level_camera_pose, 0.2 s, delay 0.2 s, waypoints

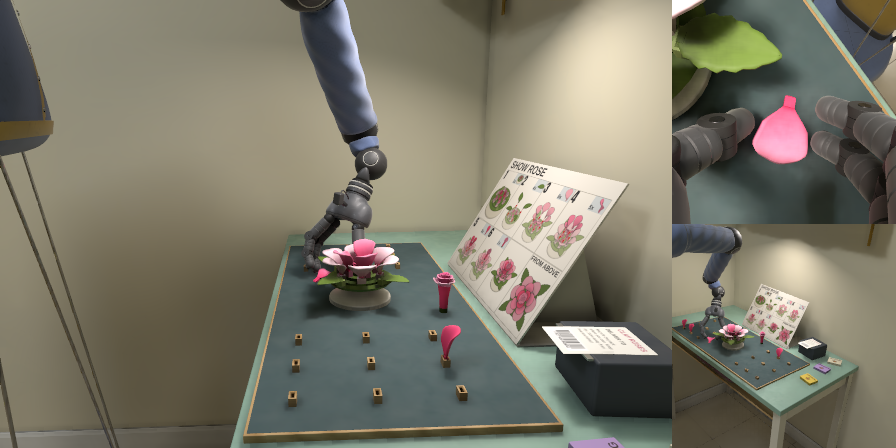R -27 333 985, -41 83 -38, -80 -13 58, 46, tips 0 -35 176, 15 34 178, -15 33 178. Base. Camera 1174, 0 23 97, 100 2 0
R493583496459583462420487558046t500500500i500500500m500500500 B500500500

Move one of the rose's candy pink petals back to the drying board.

R493584496460584463420487559046m500501500
